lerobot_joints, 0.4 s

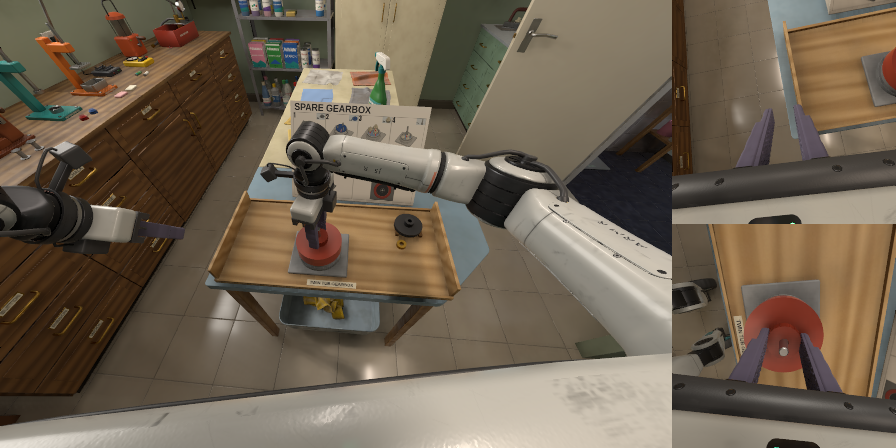R joints 74 8 -82 79 -107 92 1, 476 10 100, 1 1 -100, 92 -38 1, 44. L joints 47 82 -49 130 -113 67 37, 451 318 189, 49 -11 -87, -21 -98 0, 30. Torso joints 391. Base. Head -5 52. Camera 145 -6 573, 61 -6 -79, -9 -100 0
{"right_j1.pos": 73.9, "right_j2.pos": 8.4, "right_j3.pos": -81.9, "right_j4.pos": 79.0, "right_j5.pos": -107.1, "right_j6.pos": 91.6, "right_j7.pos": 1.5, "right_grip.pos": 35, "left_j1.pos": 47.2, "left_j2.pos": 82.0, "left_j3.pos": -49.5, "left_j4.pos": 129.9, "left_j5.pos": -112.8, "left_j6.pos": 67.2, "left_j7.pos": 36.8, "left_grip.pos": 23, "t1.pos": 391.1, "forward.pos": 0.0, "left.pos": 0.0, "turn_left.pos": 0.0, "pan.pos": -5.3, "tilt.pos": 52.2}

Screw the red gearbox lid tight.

{"right_j1.pos": 71.5, "right_j2.pos": 8.2, "right_j3.pos": -78.8, "right_j4.pos": 79.0, "right_j5.pos": -109.7, "right_j6.pos": 94.5, "right_j7.pos": 44.6, "right_grip.pos": 27, "left_j1.pos": 47.2, "left_j2.pos": 82.0, "left_j3.pos": -49.5, "left_j4.pos": 130.0, "left_j5.pos": -112.9, "left_j6.pos": 67.3, "left_j7.pos": 36.9, "left_grip.pos": 23, "t1.pos": 391.1, "forward.pos": -0.1, "left.pos": 0.0, "turn_left.pos": 0.0, "pan.pos": -5.3, "tilt.pos": 52.2}
